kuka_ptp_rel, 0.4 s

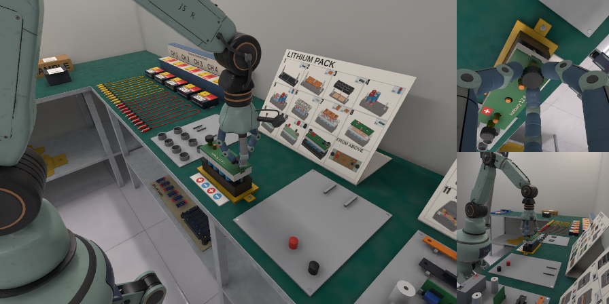R joints 12 9 111 3 49 166, 401 -87 112, 0 0 -100, -100 -2 0, 24, tips 0 -21 146, 17 10 147, -17 10 146. Torso joints 178. Base. Camera 73 -491 490, 48 67 -57, 79 -62 -5

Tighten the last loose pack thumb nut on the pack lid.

PTP_REL {A1 0.00, A2 -0.30, A3 0.07, A4 0.01, A5 0.05, A6 -47.29}
GRIP(28.4)
SET_thumb({thumb_x 0.0, thumb_y -2.5, thumb_z 0.2})
SET_index({index_x 2.4, index_y 1.4, index_z 0.3})
SET_middle({middle_x -2.1, middle_y 1.7, middle_z 0.2})
